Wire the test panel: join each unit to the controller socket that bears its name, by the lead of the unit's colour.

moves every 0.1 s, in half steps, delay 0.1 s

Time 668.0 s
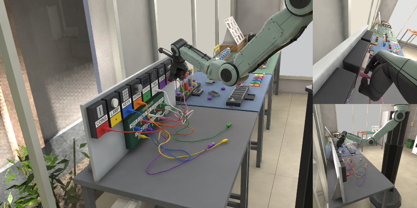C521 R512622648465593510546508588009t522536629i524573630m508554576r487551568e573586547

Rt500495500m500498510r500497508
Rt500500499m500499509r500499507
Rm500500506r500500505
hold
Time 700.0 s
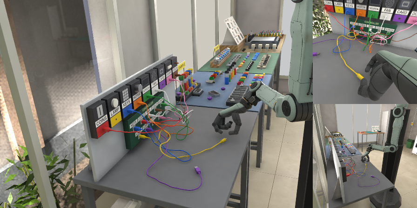C521 R568666560479589460411500546013t522534629i523579630m508552589r487548580e617605489

hold
R496502495
R488506489500502500500
R484514484502506499500
R483524483502506499500
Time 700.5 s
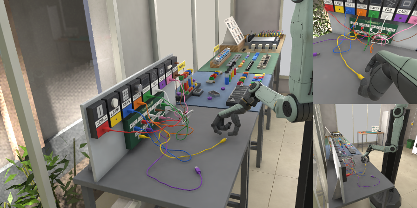C521 R565668559479589461412500548013t522534629i523579630m508552589r487548580e617605486

R487528485502504499500
R495528494
R499522498
R500514500
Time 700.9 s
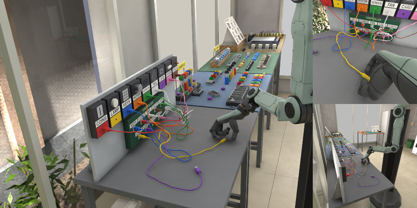C521 R564673557479590461413500549013t522534629i523579630m508552589r487548580e618605485

hold
R500502500
hold
hold
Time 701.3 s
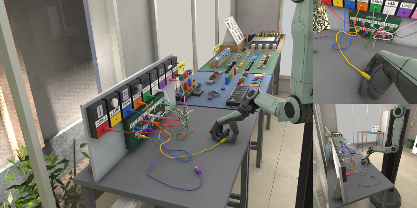C521 R564674557479590462413500549013t523534628i523579630m508552589r487548580e618605485

Rt500501500i500498500
Rt500504500i501495500
hold
Ri500495500
Rt499502500i500495500
Ri500495500
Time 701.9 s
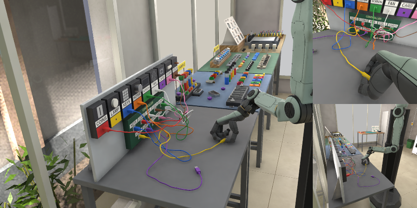C521 R564674557479590462413500549006t523538628i524573630m508552589r487548580e618605485

Rt499502500i500495500
Rt499498500i500499500
Rt500507497i501493496m500500498r500500498
Rt502515493i503486492m500500496r500500496
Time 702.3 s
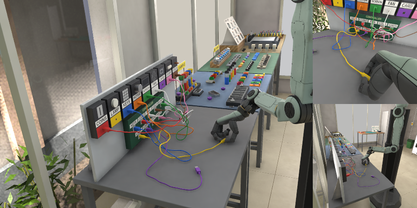C521 R564674557479590462413500549004t522538628i524570631m508552589r487548580e618605485

Rt503520490i504483489
Rt502513494i502488493m500500496r500500496
Rt502510496i502489495m500500496r500500497
Rt502507498i502492497m500500496r500500497
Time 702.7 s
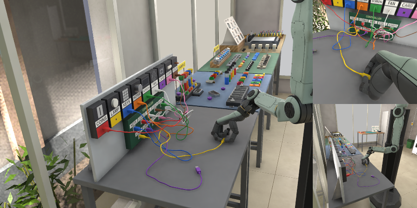C521 R564674557479590462413500549000t522542627i525568629m508552584r487549574e618605485

Rm500500496r500501497
R500500500m500500496r500501497
R498494501500496500500
R494488502502490499500m500501497r500501497
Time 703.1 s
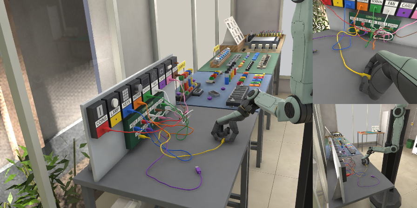C521 R564674557479590461413500549000t522542627i526568630m508553579r487549571e617605485

R490478503504482499500t502509497i501490495
R488472505504476499500
R487476503504470499500m500501499r500502499
R484484503504468499500
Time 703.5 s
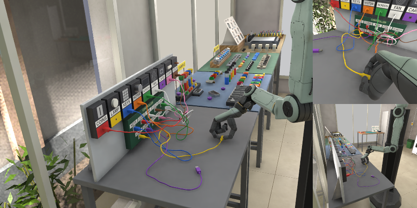C521 R562670557484591462407500538000t522541628i525567631m508553576r487550568e617605489

R483490501504468499500
R480494501504466499500
R482498500504466499500
R482498500504466499500t502511495i501489494
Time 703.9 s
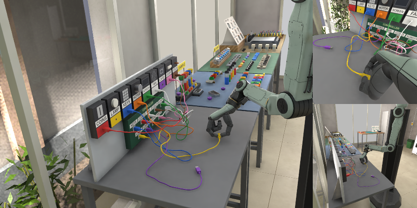C521 R559667558495593463401500513000t522541628i525567631m508554576r487552567e615605498

R480496498503466500500t502509496i501490495
R482496500504466502500
R482498500504466502500
R480498498504468502500
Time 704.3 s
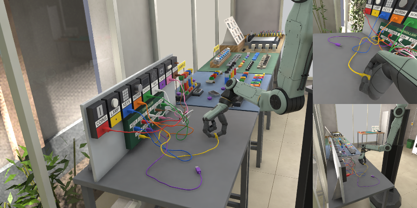C521 R555667557506594466401500483000t522541628i525567631m508554576r487552567e610603508

R482500500504468502500
R482502500504466502500t503512495i502489493
R479508499505466503500t503511496i502490494
R479512499505468503500t503513495i503488493
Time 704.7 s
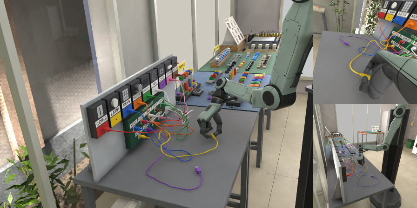C521 R550667558512595472409500458000t522542628i525567631m508554576r487552567e605601515

R482516500505470503500t503515493i503486491
R484518500504474502500t504517492i503483490
R489518499504480502500t504519490i502481488
R493516498501488502500t504521488i503480486
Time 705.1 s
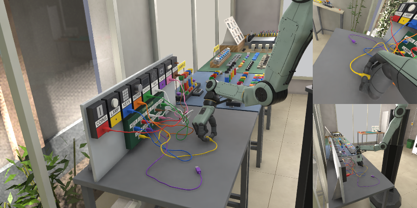C521 R547671558516596479421500439000t523542628i524567631m508554576r487552567e600599520

R497510500501494502500
R498506501t503516492i503484490r500500499
R500504500500500500500t503512494i502487492m500500498
Rt503509496i501490494
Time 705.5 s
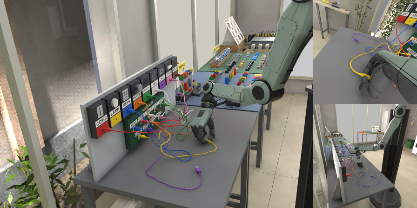C521 R546674558516597480423500436000t523542628i526567631m508554575r487552567e599599521

Rm501500500
Rt502509496m500500501
Rt502507497i501493496
Rt500502499i500498499m500500499
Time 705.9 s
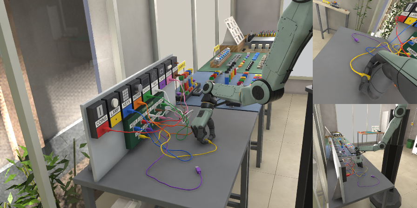C521 R546674558516597480423500436000t523541628i525567631m508554575r487552566e599599521

Rt500499500i501500500m500500499
Ri500501500
hold
Rt500499500i500501500
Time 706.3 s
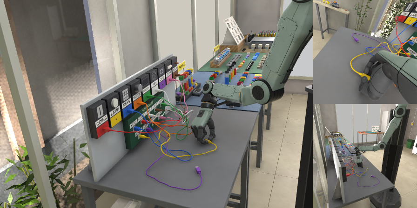C521 R546674558516597480423500436002t523540628i526569631m508554574r487552566e599599521

Rt500497500i500503500
Rt500492501i499510499m500499505r500498504
Rt499493500i498509499m500499507r500497507
Rt499497500i498505500m500499507r500497509
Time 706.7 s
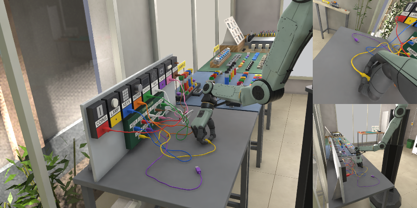C521 R546674558516597480423500436008t523536629i525573631m508554575r487551567e599599521

Rt500501500m500500507r500498507
Rt500502500m500500507r500500505
R500498500m500500506r500500503
R500494500r500500502
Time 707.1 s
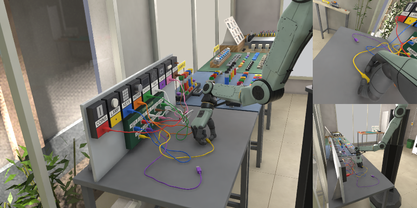C521 R546674558516597480423500436012t522534629i523578631m508553587r487548578e599599521

R500486500t500501500m500500502
R502476499501504502500
R502468499501510502500
R504468499504518502500
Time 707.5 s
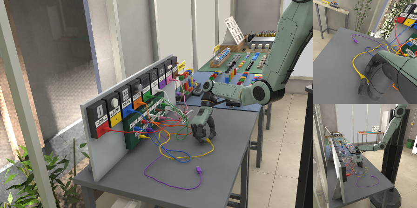C521 R546671558516597480422500437012t522535629i523578631m508553589r487548579e600599520

R506470498505520503500
R505480496503518503500
R502488499501512502500
R501494502501506502500
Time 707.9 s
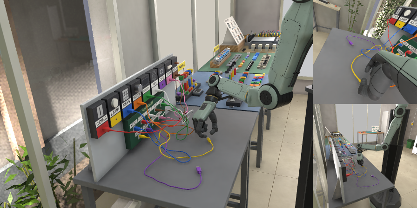C521 R547664557511598481414500449011t522535629i523578631m508553589r487548579e605602512

hold
hold
hold
hold
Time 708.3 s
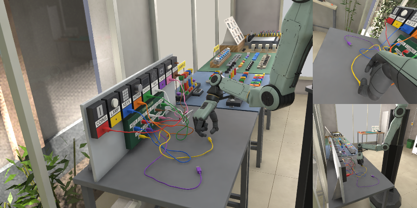C521 R547664558510598482413499450011t522535629i523578631m508553589r487548579e605602512

hold
hold
hold
hold
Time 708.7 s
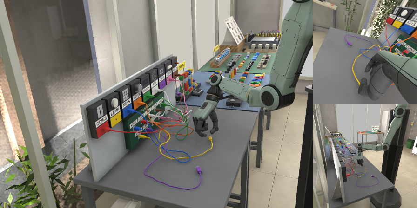C521 R547664558510598482413499450011t522535629i523578631m508553589r487548579e605602512

hold
hold
hold
hold
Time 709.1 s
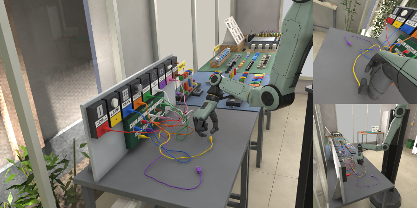C521 R547664558510598482413499450011t522535629i523578631m508553589r487548579e605602512

hold
R500500500500510500500
R502500499499524498500
R503498497497542497500
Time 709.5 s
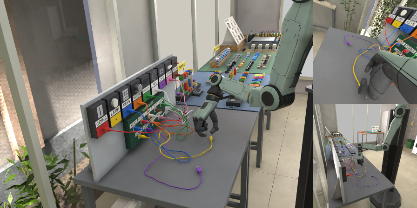C521 R547664558509598481411500455011t522535629i523578631m508553589r487548579e607602510

R506498498496558495500
R506498498498566491500
R506498498497566484500
R503498497495564481500
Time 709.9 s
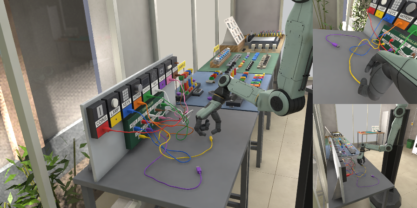C521 R548663557505597476400503492011t522535629i523578631m508553589r487548579e612604501

R503500497492562478500
R506498498492560478500
R504498499495560478500
R505498496498560476500
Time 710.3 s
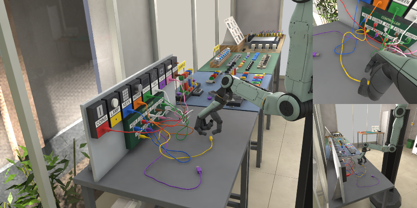C521 R549663556507594468410520538011t522535629i523578631m508553589r487548579e616605492

R505498496501558476500
R505498496499560480500
R505498496499562486500
R505500496501562489500
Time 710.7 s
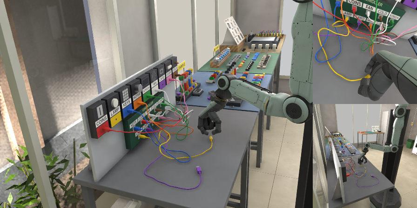C521 R550662556507593463441534573011t522535629i523578631m508553589r487548579e618605488

R503502495502562490500
R503500495505560491500
R503502495507560486500
R502502496508560488500
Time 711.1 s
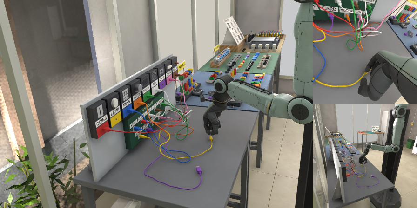C521 R551662554495594465490534593011t522535629i523578631m508553589r487548579e621605486

R502502496512558493500
R503502495516558497500
R503502495519558498500
R503502495520558496500
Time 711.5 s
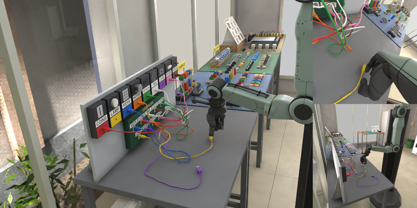C521 R551663554487596477529526592011t522535629i523578631m508553589r487548579e622605487

R502502496523558497500
R500504497527558498500
R499504496531554503500
R499504496534552506500
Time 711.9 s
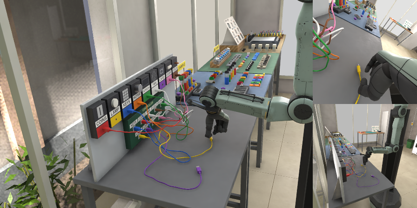C521 R551663554484599502567510573011t522535629i523578631m508553589r487548579e620605489

R502502496535552510500
R500502497533552512500
R500508497528552508500
R499510498521550506500
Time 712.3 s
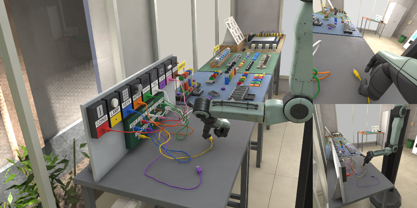C521 R551664555484593534591500542011t522535629i523578631m508553589r487548579e615605491

R499510498511536504500
R500510500503520500500
R501506502500510500500
hold
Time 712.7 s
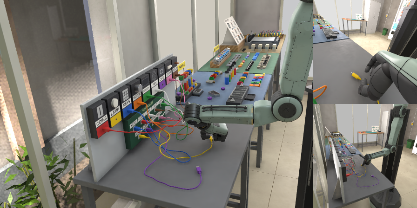C521 R552666555494588547599499515011t522535629i523578631m508553589r487548579e606604494

hold
R499502508
R498504517500504500500
R497508528500508500500
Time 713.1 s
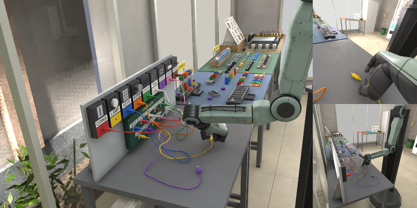C521 R552666556494588547599500513011t522535629i523578631m508553589r487548579e604604495

R495514535498508501500
R496522529498508501500
R497526518
R499524508
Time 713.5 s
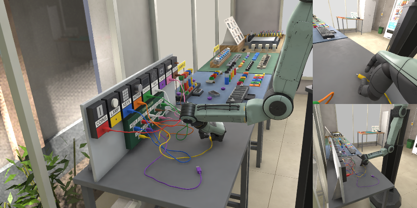C521 R551670563497588547600500507011t522535629i523578631m508553589r487548579e599603498

R501520502
R502512499
R500506500500500500500
R500504500
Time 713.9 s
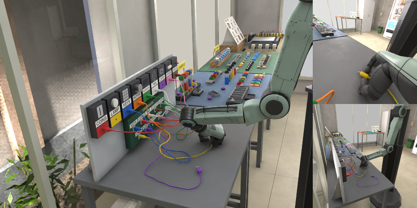C521 R551674564497588547600500507011t523535629i523578631m508553589r487548579e598603498

Ri500499500
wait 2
Rt499502500i500497500
Rt499504500i500495500
Ri500495500
Ri501495500
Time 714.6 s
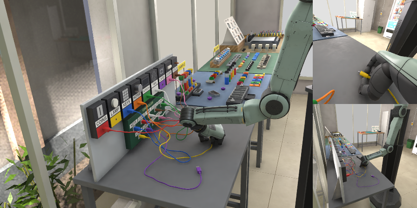C521 R551674564497588547600500507008t523537628i524575631m508553589r487548579e598603498

Rt500502500i501495500
Ri501495500
Rt500497501i499500500
Rt500505497i501494496m500500499r500500499
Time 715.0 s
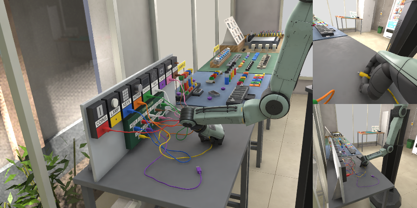C521 R551674564497588547600500507003t523539628i525569631m508553589r487548579e598603498

Rt501514493i502487492m500500496r500500497
Rt502520490i504482489r500500496
Rt502514494i503487493m500500496r500500496
Rt501511496i502489495m500500496r500500497
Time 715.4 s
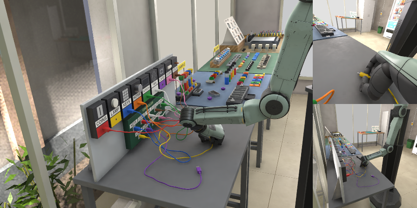C521 R551674564497588547600500507000t522541627i525567629m508553586r487548576e598603498

Rt502513495i501487494m500500496r500500497
Rt502516493i499486492m500500496r500501497
Rt503518491i500484490m500500496r500501497
Rt504520489i500482488m500500497r500501497
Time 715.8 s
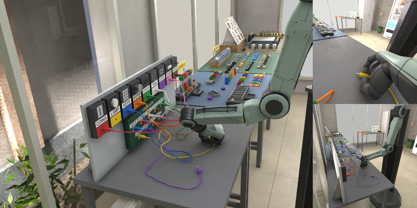C521 R551674564497588547600500507000t521541628i528567630m508553580r487549572e598603498

Ri502482489m500500497r500501497
Rm500501497
Rr500501498
R499500498
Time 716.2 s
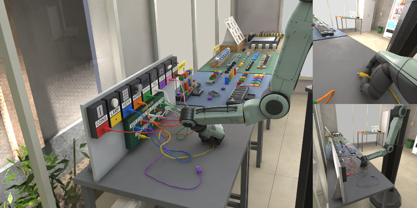C521 R551674564497588547600500507000t522542628i525567630m508553577r487550569e598603498

R499494498
R499484498500498500500
R497470497500496500500t504516492i503486492r500501499
R494460492500488500500t503512494i502490494m500501498
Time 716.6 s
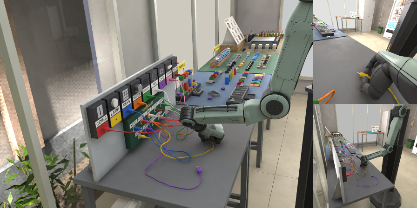C521 R550671563496588546600500508000t522542628i525567630m508554576r487551567e600603498

R489454486500478500500t503508496i501493496r499501499
R482452481502472499500t503510495i502491495m500500499
R481452480502468499500t503512494i502489494m500499501
R478452479500464500500t503515493i503487492r500500501
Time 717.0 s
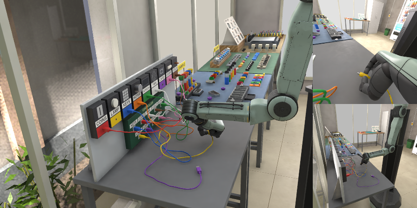C521 R547661560488588545597500525000t523541628i525567630m508555574r486552566e607604494

R478450479500464500500t503517492i503485491m500500501
R477450475501466502500t503518490i503483489
R474450472501466502500t503519489i501481488
R468448464500466500500t503521489i503480488
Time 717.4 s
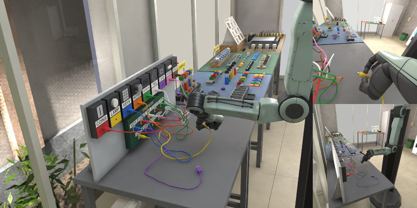C521 R542650554477588540586500550000t523542628i525567630m508554575r486552567e614605491

R461444452500468500500
R456444443500470500500
R454444437500470500500
R452444436500470500500
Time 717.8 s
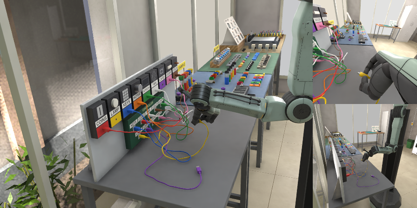C521 R532637543468589534572499570000t523542628i525567631m508554575r486552567e615605491

R451444434498470501500
R448448434498472501500
R445456434498476501500
R442464429498480501500
